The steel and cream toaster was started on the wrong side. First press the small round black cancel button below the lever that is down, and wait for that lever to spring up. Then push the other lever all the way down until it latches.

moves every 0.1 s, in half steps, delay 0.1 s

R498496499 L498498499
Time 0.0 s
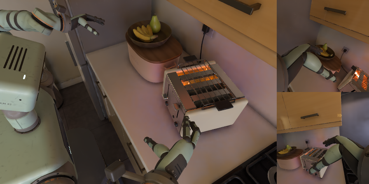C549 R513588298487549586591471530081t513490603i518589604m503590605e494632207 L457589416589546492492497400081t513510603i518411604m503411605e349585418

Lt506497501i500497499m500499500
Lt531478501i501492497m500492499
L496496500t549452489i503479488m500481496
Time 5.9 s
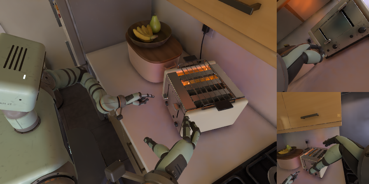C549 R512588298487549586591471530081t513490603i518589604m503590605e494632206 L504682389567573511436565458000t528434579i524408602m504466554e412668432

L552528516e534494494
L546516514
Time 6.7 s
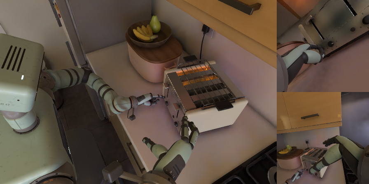C549 R512588298487549586591471530081t513490603i518589604m503590605e494632207 L516686393568573512437565457000t528434579i523411603m504466554e419667430

L491494494504504500500i501496499
L480482486509508499500
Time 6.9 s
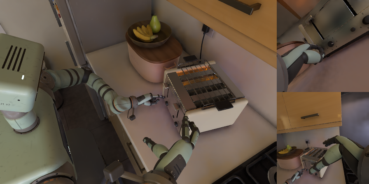C549 R512588298487549586591471530081t513490603i518589604m503590605e494632207 L515686392568572512437566459000t528434579i523410603m504466554e418667431

L474458468511510498500i502495498e501486509
L471436452512512496500i500499500e516486504
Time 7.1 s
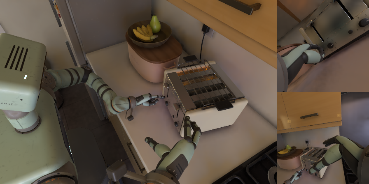C549 R513588299487549586591471530081t513490603i518589604m503590605e494632207 L513682389569571513436568464000t528434579i524407602m504466554e418665432

L481428443512512496500e528490494
L495428442510510495500i499501501e541494484
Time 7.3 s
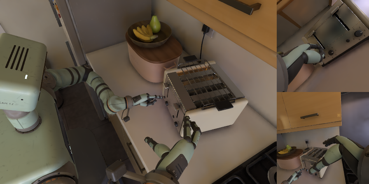C549 R512588298487549586591471530081t513490603i518589604m503590605e494632207 L511674383571569513436571471000t528434579i524406602m504466554e421664431

L505430442510508497500i500501500e552494477
L512430442510508497500i500501500e558492473
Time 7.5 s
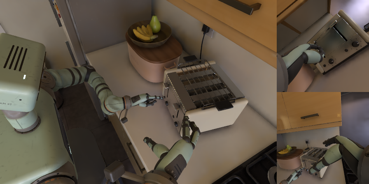C549 R512588298487549586591471530081t513490603i518589604m503590605e494632207 L512667376572568513436573475000t528434579i524407602m504466554e427664429

L518432443510508495500e562488468
L523436442510510495500e562482466
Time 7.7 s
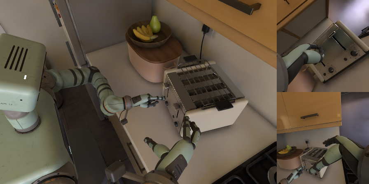C549 R513588298487549586591471530081t513490603i518589604m503590605e494632207 L514660370573567514436574480000t528434579i524408602m504466554e434663425

L529448449508510497500e557478471
L531462460508508497500e545474477
